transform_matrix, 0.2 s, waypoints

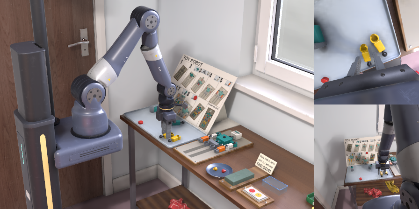R 431 2 26, 0 1 -100, -16 -99 -1, 38. Base. Camera -629 -1614 1032, 48 77 -41, 85 -53 0
matrix: 0.988 -0.156 -0.001 0.431 -0.156 -0.988 0.005 0.002 -0.002 -0.005 -1.000 0.026; gripper: 0.038
base: 0.000 0.000 0.000

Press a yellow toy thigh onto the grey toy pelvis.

matrix: 0.988 -0.155 0.000 0.430 -0.155 -0.988 0.005 0.002 -0.001 -0.005 -1.000 0.022
